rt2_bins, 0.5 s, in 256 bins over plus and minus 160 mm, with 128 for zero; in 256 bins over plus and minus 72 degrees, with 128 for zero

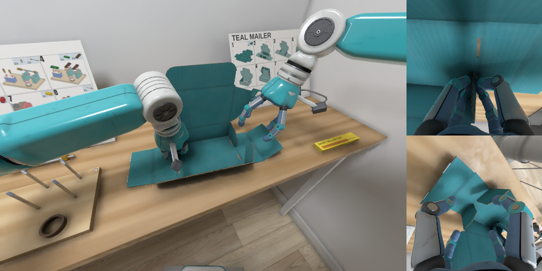R 470 -142 918, -8 34 -94, -24 90 35, 85, tips 0 -49 123, 50 0 123, 0 50 123, -49 0 123. L 446 86 838, 29 1 -96, -85 47 -25, 0, tips 0 7 119, 6 0 122, 0 -6 122, -9 0 123. Base. Head 1 43. Camera 157 1 1169, 73 1 -68, 1 -100 0

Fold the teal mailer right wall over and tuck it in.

0 132 110 85 134 130 128 79 128 128 128 128 128 128 128 128 128 128 128 128 128 128 128 128 128 128 255 128 128 128 128 128 128 128 128 128 128 128 128 128 128 128 128 128
